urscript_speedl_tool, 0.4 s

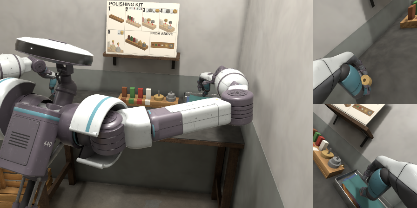R 291 659 1597, -7 92 37, -27 -38 88, 25, tips 21 35 153, 30 80 155, 5 81 154. L -596 740 1696, 1 100 -1, -45 0 -89, 33, tips 22 -30 153, 30 -83 155, 6 -83 154. Base. Camera 1582, 1 43 91, 100 -3 0

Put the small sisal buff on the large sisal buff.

speedl(in_tool([0.000, 0.000, 0.000, 0.00, 0.00, 0.00]), a=5) # right
rq_move(202) # right
set_thumb([0.000, 0.000, 0.000]) # right
set_index([0.000, 0.000, 0.000]) # right
set_middle([0.000, 0.000, 0.000]) # right
speedl(in_tool([0.094, -0.008, -0.082, 0.00, 0.00, -0.02]), a=5) # left
rq_move(215) # left
set_thumb([0.000, 0.000, 0.000]) # left
set_index([0.000, 0.000, 0.000]) # left
set_middle([0.000, 0.000, 0.000]) # left
set_base([0.000, 0.000, 0.000])
